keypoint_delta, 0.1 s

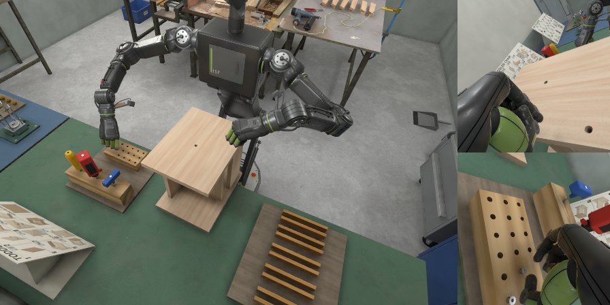R -465 900 758, -17 98 -7, 36 0 -93, 10, tips 18 29 106, 18 65 108, 6 43 74, -10 40 66, -21 39 59. L 51 635 573, -35 94 4, 93 34 12, 0, tips 21 -44 80, 18 -48 125, 7 -44 74, -10 -40 67, -22 -39 59. Base. Camera 1778, 4 77 64, 100 -6 0

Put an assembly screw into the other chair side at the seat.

R500507502499500504503500495i500500500m500500500r500500500l500500500 L500500500500500500500500500t500499501i499499500m500500500r500500500l500500500 B500500500
